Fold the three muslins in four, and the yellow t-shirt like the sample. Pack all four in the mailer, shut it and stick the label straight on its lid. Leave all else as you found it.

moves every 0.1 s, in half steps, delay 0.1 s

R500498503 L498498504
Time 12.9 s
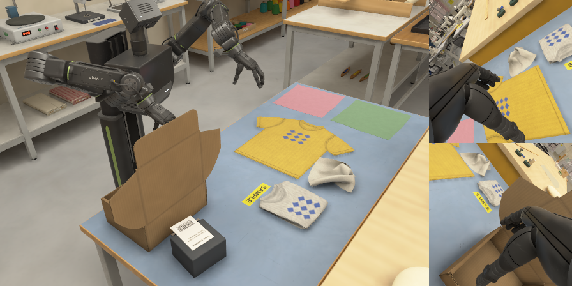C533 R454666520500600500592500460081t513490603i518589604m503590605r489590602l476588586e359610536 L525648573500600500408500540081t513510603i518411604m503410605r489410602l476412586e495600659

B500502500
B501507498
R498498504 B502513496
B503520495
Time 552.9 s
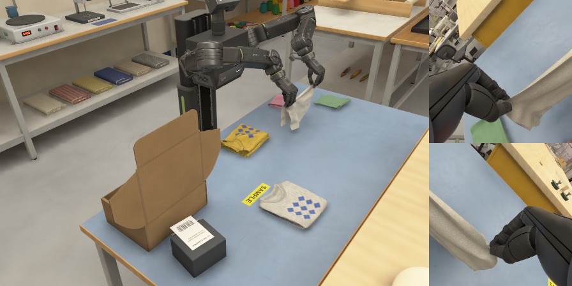C533 R572686604499600500579501439000t513531604i518537604m503538605r489538602l476540592e491621579 L608686646500600500427500568000t514470604i518458605m504464604r489462602l477460592e612632735

hold
hold
R525514477500502500500 L526514478501500499500
R551530455 L552530454
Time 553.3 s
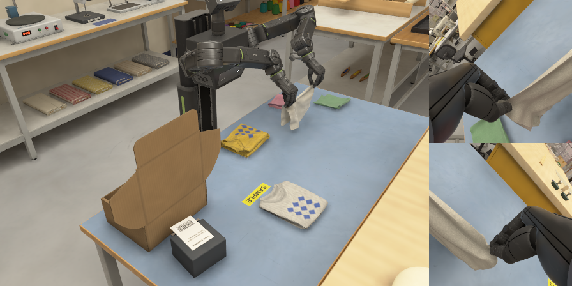C533 R572686603499600500579501439000t513531604i518537603m503538605r489538602l476540592e491621579 L608686646500600500427500568000t514470604i518458605m504464604r489462602l477460592e612632735

R567550440501502501500 L571548439504500502500
R569562439503500503500e551542502 L571560439504500504500e509524437
R564568443504500504500t502520492e554546505 L566568444505500506500e506528437
R560572444505500506500e556550508 L561572448505500506500e505534432
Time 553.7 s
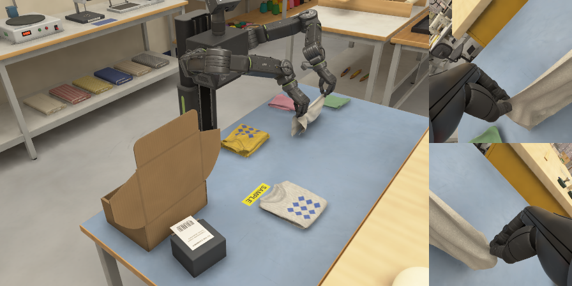C533 R584695593497600502579503438000t513531604i518537603m503538605r489538602l476540592e498627578 L621695635498600503427496568000t514470604i518458605m504464604r489462602l477460592e614636726

R560576447507500507500 L561576448507500507500e502540429
R561578445507500510500 L560578447508500509500
R561580445508500512500 L561580445510500510500
R555574448508500512500 L557574450510500510500
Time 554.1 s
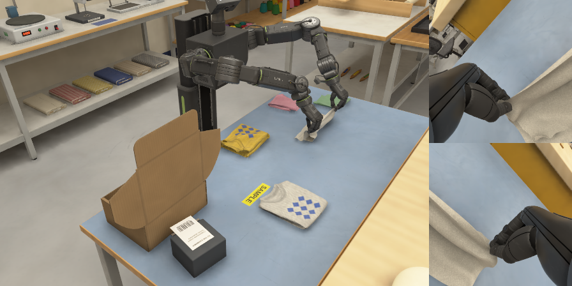C533 R595709584490599507578512439000t513531604i518537603m503538605r489538602l476540592e508636580 L631709626492599509428488568000t514470604i518458605m504464604r489462602l477460592e614642713

R536550466507500507500 L538550467
R516524485 L517524486501500501500
hold
hold
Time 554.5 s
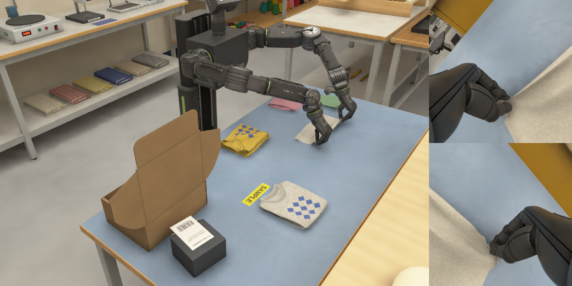C533 R601718578486598511577518439000t513531604i518537603m503538605r489538602l476540592e516646584 L638718620487598513428482567000t514470604i518458605m504464604r489462602l477460592e613649703

L499498501500500500500
R499500499
hold
hold
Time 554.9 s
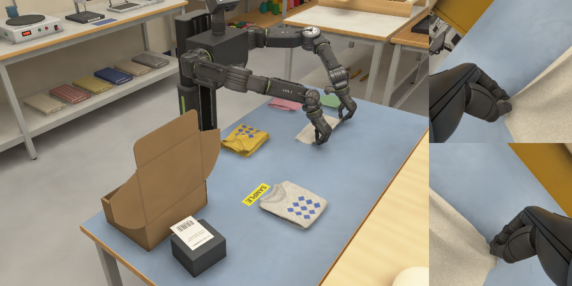C533 R601718578486598511577518439000t513531604i518537603m503538605r489538602l476540592e516647584 L638717620487598513428482567000t514470604i518458605m504464604r489462602l477460592e613649703

hold
R499498499499500499500t502519493i498493497m501496498r500501500l500501500 L500498500499500499500t500483494i498512495m500502499r500499500l499499500
R502498496497500497500t501508496i500504501m500505500r499508501l498508501 L503498497497500497500t499493497i500502498m499492501r500492501l497492501
R506498495t500493500i501518504m500516501r499517502l498517501 L506498495497500497500t498506500i499486502m499483502r500482501l498483501
R506498495497500497500t500483501i499523502m500518500r500520500l500520500 L504498493497500497500t499513501i497479501m500474503r499477501l500478500
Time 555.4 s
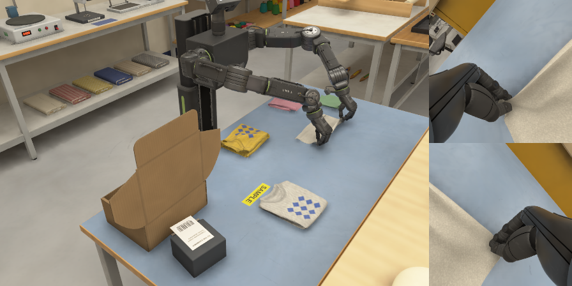C533 R601718577487599510577517439000t513534604i519537604m503540605r489541602l476542592e516647584 L638717620488599512428483567000t514470604i521460605m503463604r489459603l476458592e613650703

R506498495496500496500t500483501m501513499r500515500l501513499 L504498493496500496500t499515501i499479499m500482500r501486499l502485499
R504498496i499511499m501510500r501508499 L504498496t500509500i499489497r501493499
R506498497497500494500t500496500i499505499m500505500l501504499 L504498496496500496500t500503500i499495499r501498499l501497499
R504498496 L504498496m500499500
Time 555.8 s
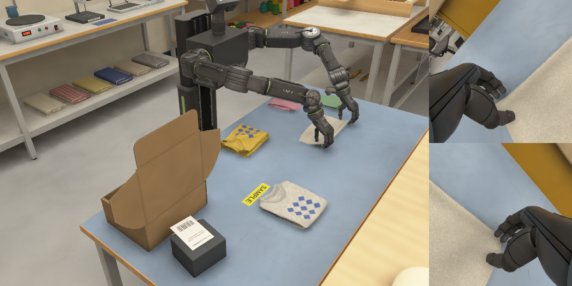C533 R603717576489599508578514439030t513518604i518560606m504560605r489561603l476561592e517647584 L640717618490599510428486568032t513483604i518439605m503439605r490439603l477438592e612650702

R506498495497500497500 L506500495496500496500
R504498496497500497500 L506498495i500501500
R503498497
L499498499
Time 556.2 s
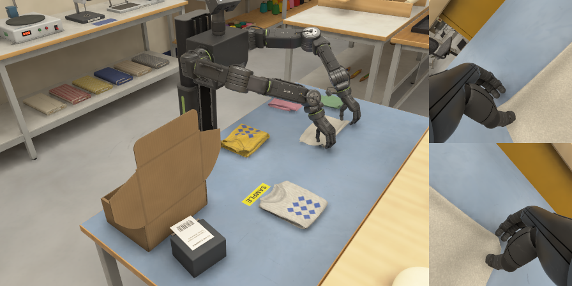C533 R604717575491599507578511439032t513517604i518562605m503561605r490561603l476564592e517647584 L641717617492599508428489568032t513483604i517438605m503439605r490438602l477436592e612650702

hold
hold
hold
R499488501499496496500 L499486501497502497500
R499476501496492493500 L500474503493508496500
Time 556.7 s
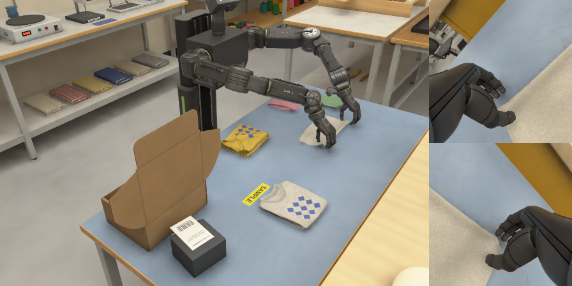C533 R605717575491599506578511439032t513517604i518562605m503561605r490561603l476564592e517648584 L641717617492599508427489568032t513483605i517439605m503439605r490438602l477436592e612651701

R497462503495490491500 L500460503492512494500e504480516
R496456504496486493500e489474494 L497456503492516494500
R496460507497478494500e485478492 L497460503496522496500
R494470508499470496500 L496470501497530497500
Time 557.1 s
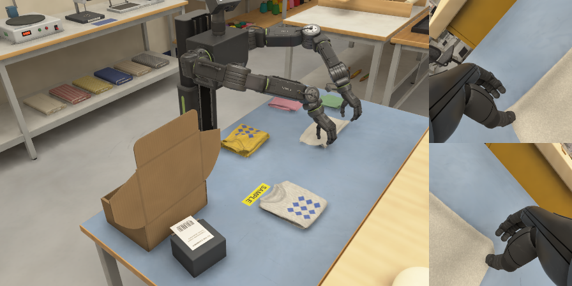C533 R605712575495600503582506443032t513517604i518562605m503561605r490561603l476564592e515644583 L642712617496600504432494573032t513483605i517439605m503439605r490438602l477436592e613647705

R490478510499466499500 L496478501497534500500
R485480514499464499500 L494480503497536500500
R481478521500464497500 L490478504497536500500
R477476525500464497500 L489476505499538499500
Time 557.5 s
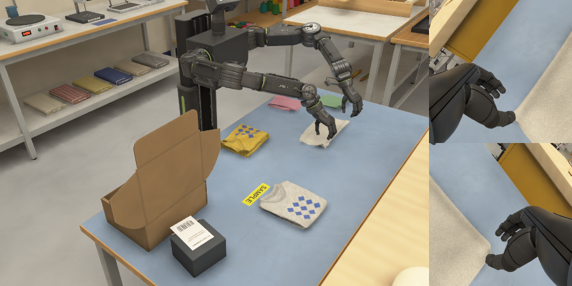C533 R604707576497600501592504460032t513517604i518562605m503561605r490561603l476564592e511642580 L641707617498600503447496585032t513483605i517439605m503439605r490438602l477436592e614647708

R472476529500464497500 L487476507497538500500
R471474530500464497500 L487476507497536500500
R468474533501462499500 L487474507497536500500
R466472537501462499500 L486472505497536500500
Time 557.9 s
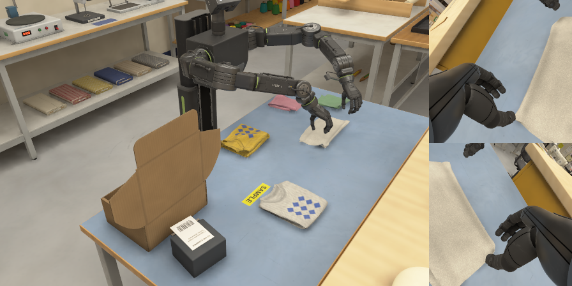C533 R599703581498600500598502482032t513517604i518562605m503561605r490561603l476564592e504642577 L639703618499600502469498595032t513483605i517439605m503439605r490438602l477436592e614648711

R462474538501464499500e469494488 L483472505497536500500
R462472538500464497500 L484472507497536500500
R462474538499466499500 L486472508499534499500
R466474537500470500500 L486474508499532499500e500498494
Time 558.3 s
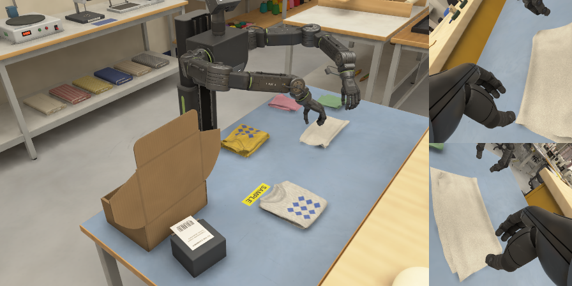C533 R593698588500600500600500505032t513517604i518562605m503561605r490561603l476564592e498640574 L637698619500600500491500600032t513483605i517439605m503439605r490438602l477436592e615649713

R472478532500474500500 L486478505499526499500
R478484523500480500500 L490482504497520500500
R485490514 L494488503
R493496507503496500500
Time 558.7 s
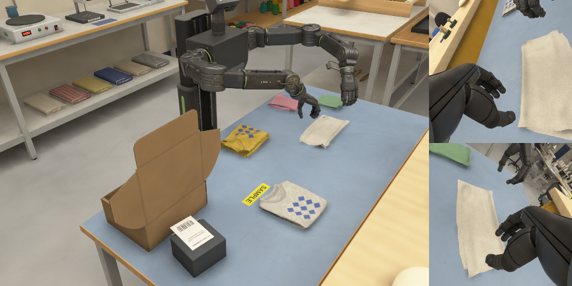C533 R589695593501600499598500521032t513517604i518562605m503561605r490561603l476564592e493640573 L635695620501600500507500600032t513483605i517439605m503439605r490438602l477436592e615649713

hold
hold
hold
R503500509500494500500t500497500i500503500m500503500r500504500l500503500 L493502496500506500500t500502500i500497500m500497500r500497500l500497500
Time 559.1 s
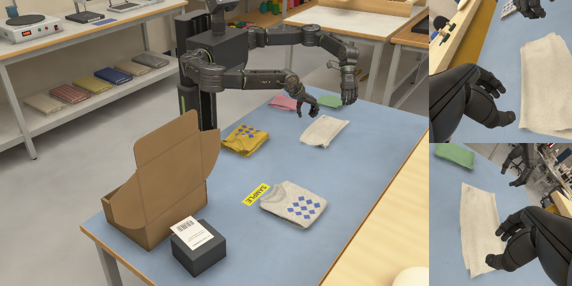C533 R588694594501600500597499524032t513517604i518562605m503561605r490561603l476564592e493640573 L635694620500600499510501600032t513483605i517439605m503439605r490438602l477436592e615649713

R508502514500486500500t500494500i500506500m500506500r500507500l501505500 L489504488500514500500t500506500i500494500m500494500r500494500l500494500
R513504520500478500500m500506500l501505500 L485506478503520500500l500495500
R518508525499474501500l500503500 L483508473503526500500l500497500
R522512529500470500500t500499500 L478512468500532500500
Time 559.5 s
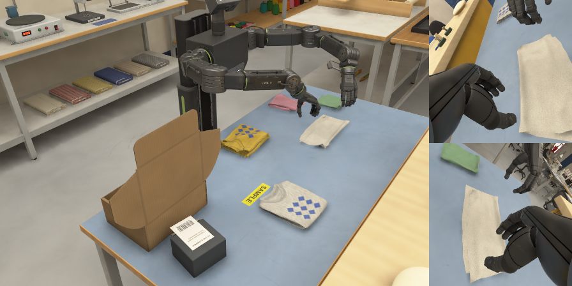C533 R589694596501600500595499531042t513512604i518567605m503566605r490567603l477568592e495642573 L634694618500600499517501599041t513488605i517434605m503434605r490433602l477431592e614650710

R524512532500466500500 L477512467500536500500
R524514532500462500500 L477514467500538500500
R523514533500462500500 L476514465500536500500
R526518536500466500500 L470518462500534500500
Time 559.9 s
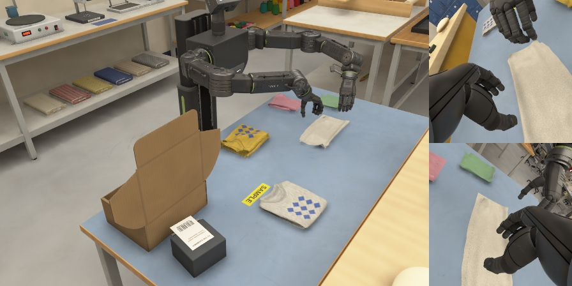C533 R594697601500600500587500550044t513511604i518567605m503568605r490568603l477569592e502646575 L630697612500600500538500593044t513489605i517433605m503433605r490432602l477430592e612653700

R528520539500470500500e556524527 L467522459500532500500
R534526542500472500500e551524531 L462526453500528500500
R534532542500474500500e554528534 L462532453500524500500
R529544536499478499500 L467544462500522497500
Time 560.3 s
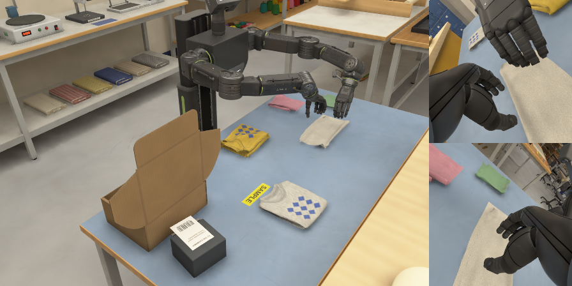C533 R598700607499600500576501565044t513511604i518568605m503568605r490568603l477569592e511651579 L626700605499600500554500584044t513489605i517433605m503433605r490432602l477430592e606657687

R519554526499482499500 L474554475500518497500
R508560514499488499500 L483560488499512499500
R501558507 L492558497
R497550503 L496550501
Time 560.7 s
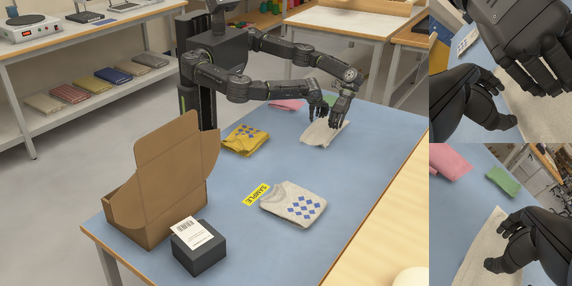C533 R604710613499600500566501575044t513511604i518568605m503568605r490568603l477569592e517658584 L621710598500600501565500576044t513489605i517433605m503433605r490432602l477430592e598661676

R499538501 L496538504
R499522501 L497522506
L496508507501500499500
R497502503
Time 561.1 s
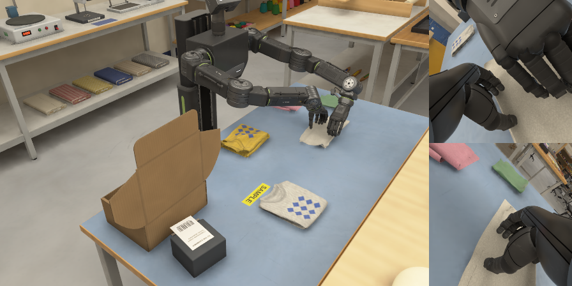C533 R604718613500600499565501576044t513511604i518568605m503568605r490568603l477569592e518662585 L621718598500600500566500575044t513489605i517433605m503433605r490432602l477430592e594665672

hold
L496498504
hold
hold
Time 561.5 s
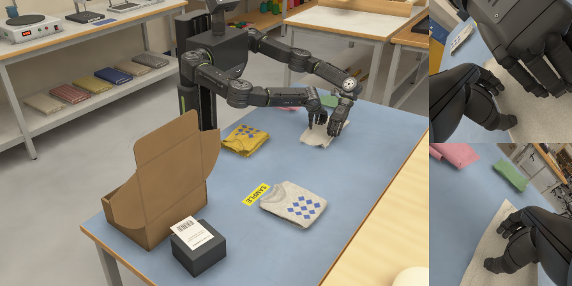C533 R604718613500600499565501576044t513511604i518568605m503568605r490568603l477569592e518662585 L621718598500600501566499575044t513489605i517433605m503433605r490432602l477430592e594665672

hold
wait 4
R500498503
hold
hold
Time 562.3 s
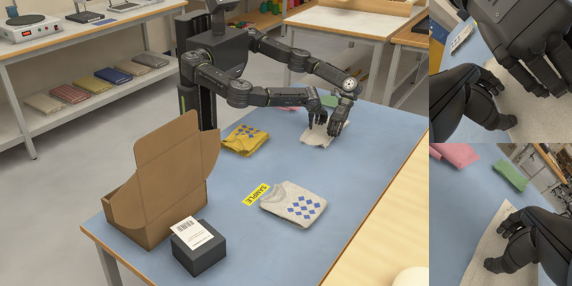C533 R604718613500600499565501576044t513511604i518568605m503568605r490568603l477569592e518662585 L621718598500600501566499575044t513489605i517433605m503433605r490432602l477430592e593665671

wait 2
R499500501 L494500505
R499504501 L494502505
R497508503 L496504507
R496508501 L496506504
R497508500 L496506504
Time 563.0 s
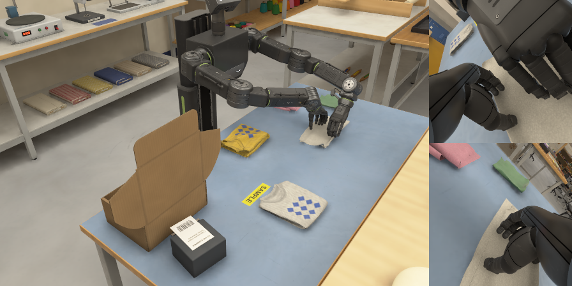C533 R604719613500600499565501576044t513511604i518568605m503568605r490568603l477569592e518663585 L621719598500600501566499575044t513489605i517433605m503433605r490432602l477430592e593665671

R497508500 L496506504
R499508501 L494506505
R499508501 L496508507
Li500499500
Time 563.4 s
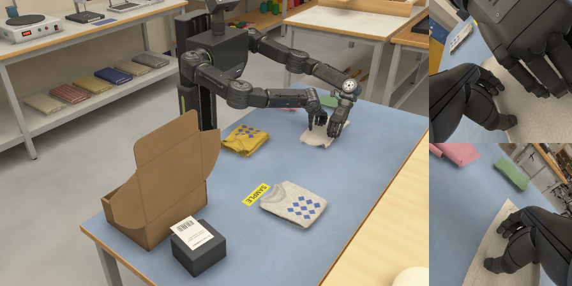C533 R604720613500600500565500576044t513511604i518568605m503568605r490568603l477569592e518664585 L621720598500600500566500576044t513489605i517433605m503433605r490432602l477430592e591665669

Li501499500m501499501
Ri500500501
Rm501500501
hold
Lt501499500i500499501
Lm500498501
Rt500502500i500498500m500498500r500498500l500498500 Lt501498500i500501500m500500501r500502500l500502500
R499510501501500501500t500505500i500495500m500495500r500495500l500495500 Lt500495500i500505500m500505500r500505500l500506500
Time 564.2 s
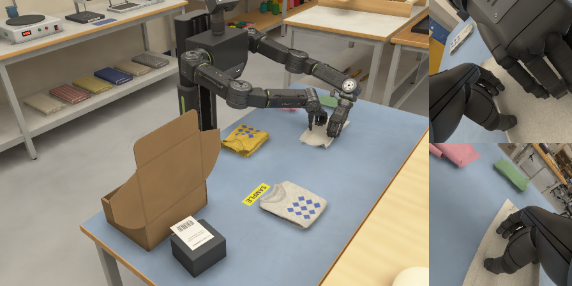C533 R604720613500600500565500576044t512511604i517567606m504567605r490568603l477569592e518664585 L621720598500600500565500576043t513489604i517433606m504433605r490432602l477430592e590665668

Rr500495500 Lr500505500
R497508500t500505500i500494500m500495500r500494499l500495500 L497506506t500495500i500505500m500505500r500505500l500505500
Ri500494500m500495500r500494499l500495500 Lt500496500i500505500m500505500r500505500l500506500
Rt501505500i500494500m500495500r500495500l500495500 L498506504500500500500t500496500i500505500m500505500r500505500
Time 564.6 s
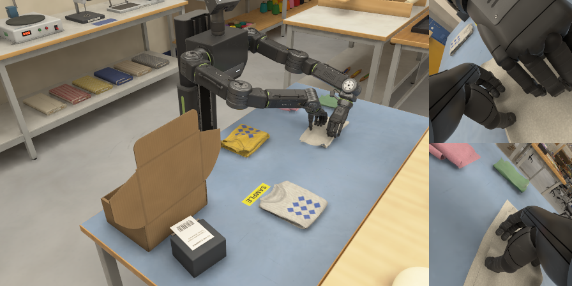C533 R604720613500600501565499576038t512513604i517564606m504563605r490563602l477564592e518664585 L620720598500600500566500576037t512485604i517436605m503437605r490437602l477436592e590665668

Ri500493500m500495500r500496500l500495500 L498508504t500496500i500506500m500505500r500505500l500505500
Rt500505500i500493500m500495500r500496500l500495500 Lt500495500i500506500m500505500r500505500l500505500
Rt500505500i500493500m500495500r500495500l500495500 Li500506500m500505500r500506500l500505500
R499510499t500505500i500492499m500495500r500495500l500495500 Lt500494500i500506500m500505500r500506500l500505500
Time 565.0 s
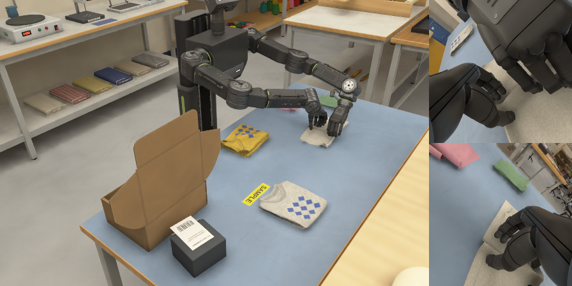C533 R604720613500600501565499576028t512517604i517558606m504557605r490557602l476558592e518664585 L620720598500600500566501576029t512483605i517441606m504443605r490444602l476443592e591665669

Rt500505500i500492499m500495500r500495500l501494500 L498506504t500494500i500506500m500505500r500506500l501505500
Rt500505500i500493500m500495500r500495500l501494500 Lt500494500i500507500m500505500r500506500l501505500
Rt500506500i500495500m500495500r500495500l500494500 L500508506t500494500i500507500m500505500r500506500l500505500
R500508500t500506500i500494500m500495500r500495500l500495500 Lt500494500i500507500m500505500r500506500l500505500
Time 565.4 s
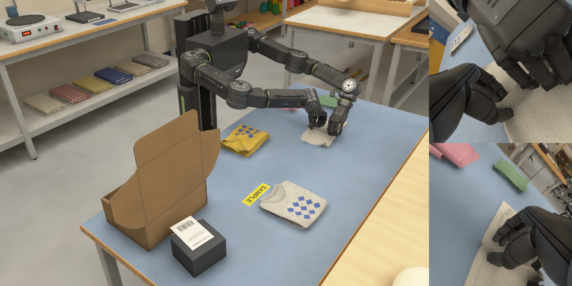C533 R603720613500600501565500576016t512521605i517549606m504550606r490550602l477550592e518664585 L620720598500600500566500575016t512477605i517447606m504450605r490452603l477450592e591665669

Rt500507500i500493500m500494500r500495500l500495500 Lt500493500i500508499m500505500r500506500l500505500
Rt500508499i500495499m500494499r500495500l500494500 Lt500493500i500502499m500506500r500506499l500505500
Rt501509499i500498498m500494499r500495500l500494500 Lt500492499m500506499r500505499l500505500
Rt501509499i500500499m500495500r500495500 Lt500497499m500506500l500505500
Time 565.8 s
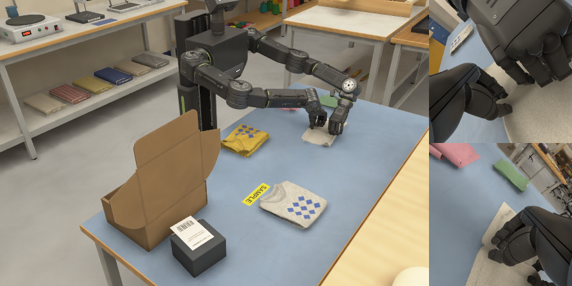C533 R604720613500600501565500576006t512525605i518545606m504543605r490543602l476543592e518664585 L620720598500600500566500576005t513471605i517453605m503456606r490460602l477456592e591666669

Rt501503499m500496500r500495500 L497506503m500506500
Rt501509498i500495499m500499499 Lt500490497i500504499m500501499r500499500l501500500
Rt502516495i499490497m500497498 Lt501482494i500508497m500501497
Rt503523491i499487495m500496497 L498508504t502476491i500510496m500503497
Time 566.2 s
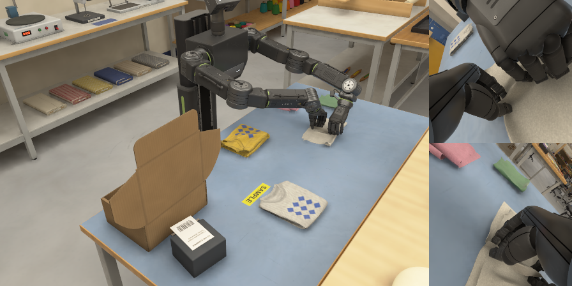C533 R604720613500600500565500576002t512528605i518545605m504541605r489538603l477540592e518664585 L620720598500600500566500575001t513470605i517453605m503459605r490461602l477460592e591666669

hold
Rt503521492i499490496 Lm501505498
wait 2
Ri500490496
Rt504521492
R499506501 L496504504
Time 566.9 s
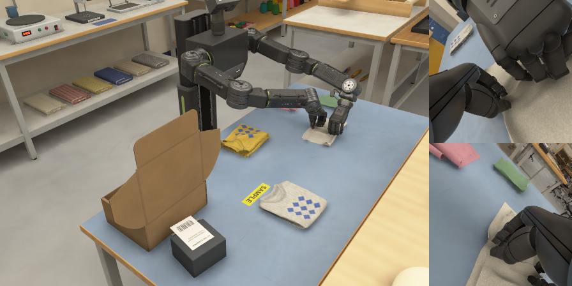C533 R604720613500600500565500576000t511529605i517542605m503541605r489538603l477540592e518664585 L621720598500600500566500576000t514466604i518454605m504458605r490461602l477459592e591666669

R497496500m501494498 L496494504
R497482500 L496480504
R496464501m501494497 L494462505
R494446503t503522492i499490496 L493444507500500500500
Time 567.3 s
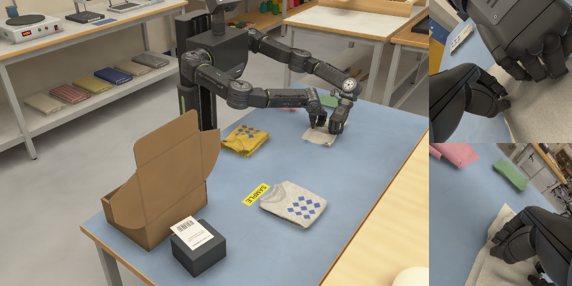C533 R604718613500600500565500576000t511529605i517542605m503542606r489538603l477540592e518664585 L621719598500600500566500576000t514465604i518453605m504457606r490461602l477459592e594666672

R490434501499500499500m501493497 L488434508
R487430501m501493497 L487428507
R483428499i499489495e486460488 L481426504
R477428499m501492496 L476426501
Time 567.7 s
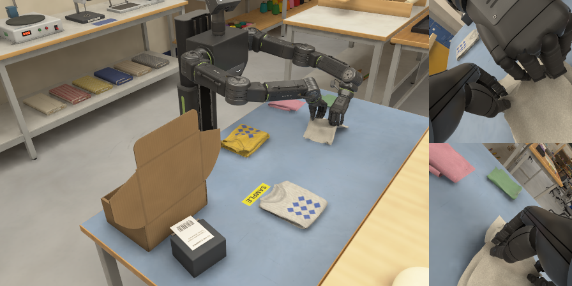C533 R602707613500600500565500576000t511530605i517542605m503542606r489538602l477540592e516658583 L619707598500600501566499576000t514465604i518453605m504457606r490461602l477459592e599661678

R472430496t504523491i500489495 L470428498
R468432495 L468430498
R468436495 L466436496
R469444496e486486491 L469444496e500458500
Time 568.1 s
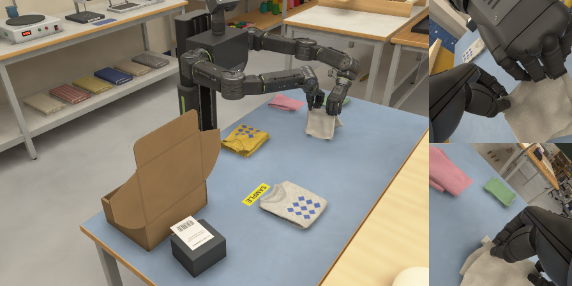C533 R597694612501600500565500576000t511530605i516542605m503542606r489538602l477540592e511651580 L614694597500600500565500576000t514465604i518453605m504457606r490461602l477459592e602655681

R475452496e485474492 L473454498
R479464498 L480464499
R487478498 L487478501
hold
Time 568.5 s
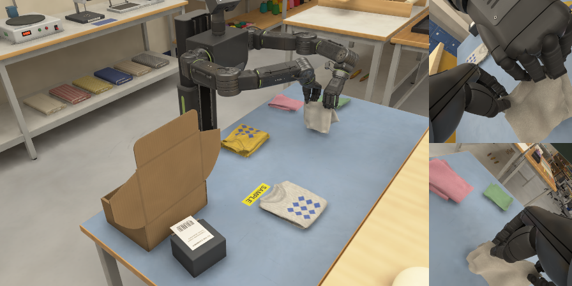C533 R593686611501600500565500576000t511530605i516542605m503542606r489538602l477540592e507646578 L610686596500600500566500576000t514465604i518453605m504457606r490461602l477459592e602649682

R499498501 L497498503
hold
hold
hold
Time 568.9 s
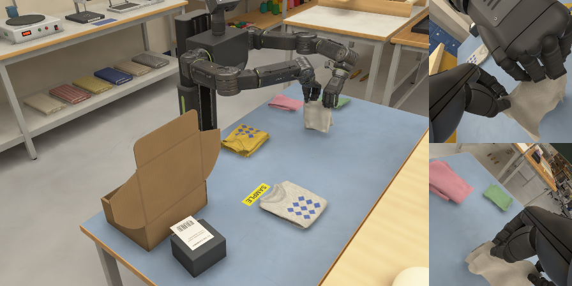C533 R593686611500600500565500576000t511530605i516542605m503542606r489538602l477540592e507646578 L610686596500600500566500576000t514465604i518453605m504457606r490461602l477459592e602648682

hold
hold
hold
hold
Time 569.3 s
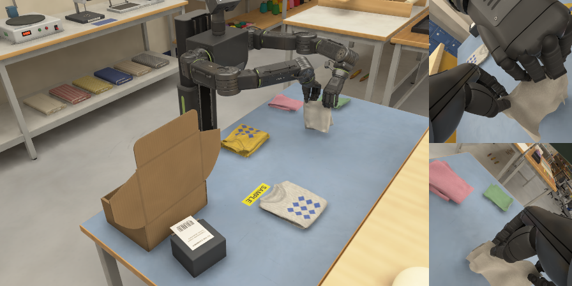C533 R593686611500600500565500576000t511530605i516542605m503542606r489538602l477540592e507646578 L610686596500600500566500576000t514465604i518453605m504457606r490461602l477459592e603648682

L497498506
hold
hold
hold
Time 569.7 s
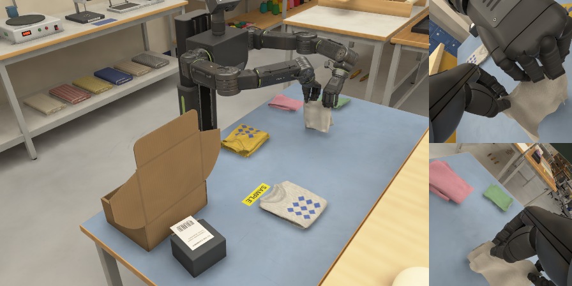C533 R593686611500600500565500576000t511530605i516542605m503542606r489538602l477540592e507646578 L610685597500600500566500576000t514465604i518453605m504457606r490461602l477459592e603648682

hold
hold
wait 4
R505498511503500497500 L505498511503500497500
R512496524506500495500 L512498524506500495500
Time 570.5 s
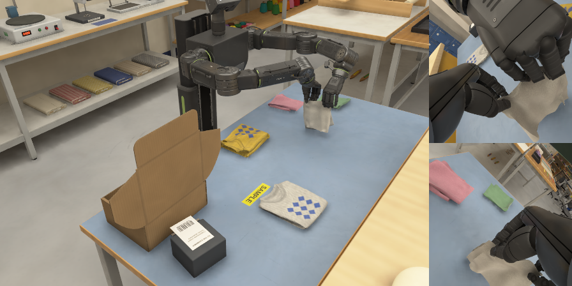C533 R593686611500600500565500576000t511530605i516542605m503542606r489538602l477540592e507646578 L610685597500600500566500576000t514465604i518453605m504457606r490461602l477459592e603648682

R520496539509502492500 L520498539509500492500e511484517
R528496550512502489500 L527496549512500489500e512476524
R533498559516500488500 L533496559513500488500e513464532
R536498565517500486500t504522491 L536496565516500485500e512460533
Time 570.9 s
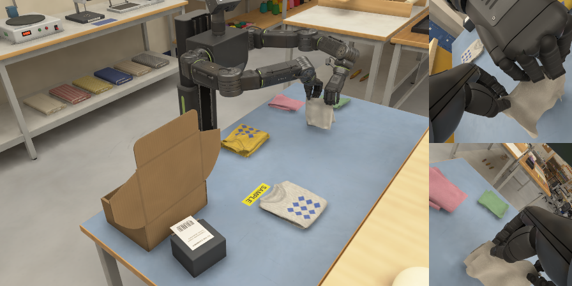C533 R597685618505600506566492575000t511530605i516542605m503542606r489538602l477540592e509647579 L614685604505600506565492575000t514465604i518453605m504457606r490461602l477459592e605646686

R537498569518500484500 L539498568518500484500e509458533
R537498569518500484500 L537498569519500485500e506460530
R537500569518500484500 L537498569517500486500e505464531
R536500568516500485500 L536500571517500486500e506472533
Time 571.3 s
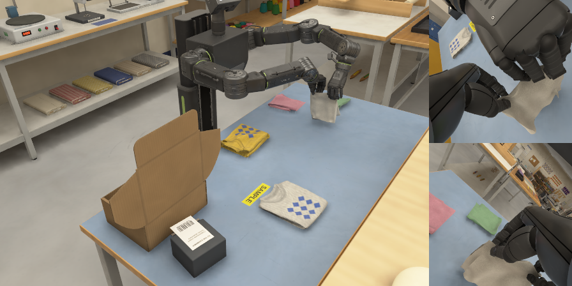C533 R605685631514598517564478574000t511530605i516542605m503542606r489538602l477540592e514651582 L622685616515598517564478574000t514465604i518453605m504457606r490461602l477459592e607638693

R533502565515502486500 L532500566515500486500e506476533
R529502560513502488500 L529502560513500488500e503476527
R522502550512500489500 L524502549510500490500e502482520
R516502537509500492500 L517502539510500493500
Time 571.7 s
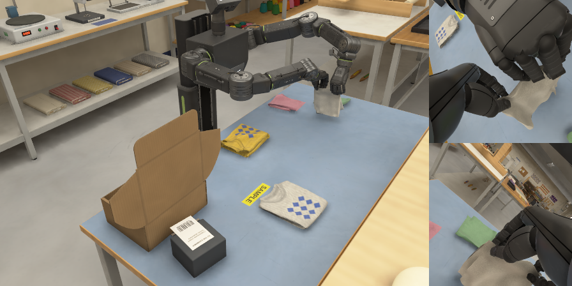C533 R611685642522594525562467571000t511530605i516542605m503542606r489538602l477540592e520655586 L628686628522594525562467571000t514465604i518453605m504457606r490461602l477459592e608632700

R509502522506500495500 L508500523
L501498510
L497498503501500499500
hold
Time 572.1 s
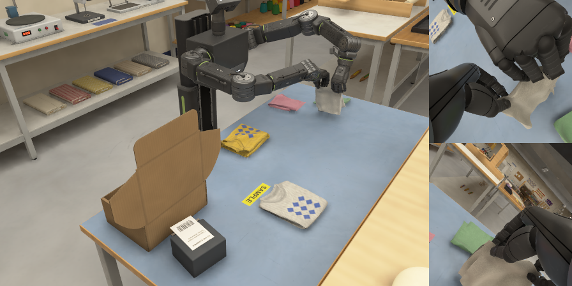C533 R614686646524593528561463570000t511530605i516542605m503542606r489538602l477540592e522657588 L630686632524593528561463570000t514465604i518453605m504457606r490461602l477459592e609631703

hold
hold
hold
L497498500
